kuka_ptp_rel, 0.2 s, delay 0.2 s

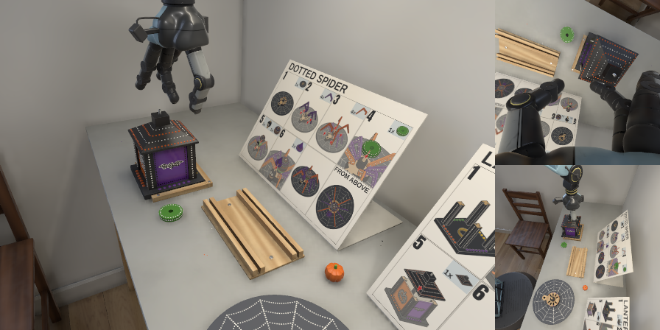R joints 1 42 21 92 -17 49 -58, 765 174 239, 0 2 -100, 9 100 2, 47, tips 0 -36 175, 30 116 165, 0 34 178, -30 124 157. Torso joints 599. Base. Camera 316 -330 479, 69 51 -52, 61 -79 3

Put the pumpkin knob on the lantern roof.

PTP_REL {A1 5.72, A2 1.05, A3 2.02, A4 1.51, A5 -2.82, A6 -1.30, A7 -12.24}
GRIP(46.9)
SET_index({index_x 0.0, index_y 3.1, index_z -1.8})
